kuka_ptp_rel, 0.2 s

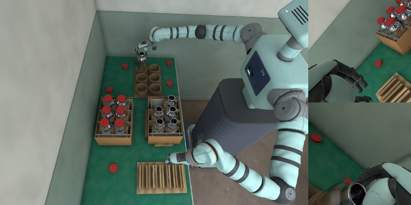R joints 51 49 -34 56 65 -63 40, 644 -417 195, -1 0 -100, 98 -20 -1, 44, tips 13 10 105, 20 66 105, 6 68 105. L joints 28 69 -14 108 82 -88 57, 502 376 311, 0 1 -100, -100 0 0, 16, tips 12 -26 105, 20 -54 105, 5 -54 106. Torso joints 306. Base. Camera 640 567 1086, -7 -54 -84, -100 3 6

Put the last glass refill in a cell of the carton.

R: PTP_REL {A1 -0.08, A2 -0.14, A3 -0.04, A4 -0.26, A5 -0.14, A6 0.33, A7 -0.19}
R: GRIP(36.5)
R: SET_thumb({thumb_x 0.0, thumb_y 3.2, thumb_z 0.0})
R: SET_index({index_x 0.0, index_y -3.3, index_z 0.0})
R: SET_middle({middle_x 0.0, middle_y -3.1, middle_z 0.0})
L: GRIP(15.2)
